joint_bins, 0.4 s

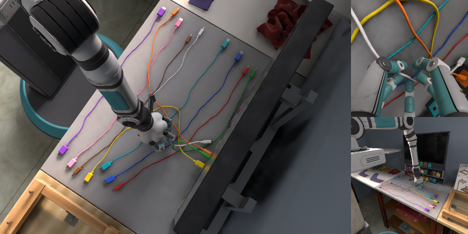R joints 12 77 93 -41 -13 54, 606 -81 21, 37 7 -93, 85 -43 30, 26, tips 0 -20 146, 19 -7 146, 12 17 146, -12 17 146, -18 -6 147. Torso joints 915. Base. Camera 748 -245 1274, -11 19 -98, 85 53 1

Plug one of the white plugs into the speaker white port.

129 129 126 125 129 131 21 128 132 128 125 129 128 125 124 128 130 125 128 132 129 128 128 128 128 128
